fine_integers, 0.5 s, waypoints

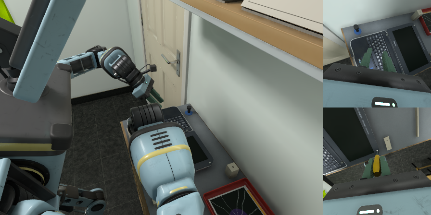R 364 -150 135, 0 1 -100, -15 -99 -1, 19. L 486 127 146, 54 -33 -77, -52 -86 0, 31. Base. Camera 290 -484 663, 24 72 -65, 94 -35 -3
36355,-14964,13456,-31210,2411,9,1895,48635,12741,14595,26934,-7491,9682,3100,0,0,0

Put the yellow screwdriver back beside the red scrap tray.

36459,-15018,14207,-31253,1667,10,0,48664,12701,14624,26935,-7493,9681,3100,6,10,-2
